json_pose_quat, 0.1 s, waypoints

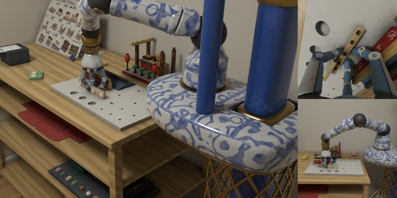R 570 75 32, 0 0 -100, -3 -100 0, 31, tips 0 -23 147, 20 11 147, -21 12 147. Base. Camera -598 903 647, 64 -64 -43, -70 -72 1
{"arm": {"position": [0.570, 0.075, 0.032], "rotation": [0.000, 1.000, -0.013, 0.000], "gripper": 0.031, "thumb": [0.000, -0.023, 0.147], "index": [0.020, 0.011, 0.147], "middle": [-0.021, 0.012, 0.147]}, "base": [0.000, 0.000, 0.000]}

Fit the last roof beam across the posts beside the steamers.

{"arm": {"rotation": [0.001, 1.000, -0.008, -0.001], "gripper": 0.020, "thumb": [0.000, -0.016, 0.146], "index": [0.016, 0.009, 0.147], "middle": [-0.016, 0.009, 0.147]}}
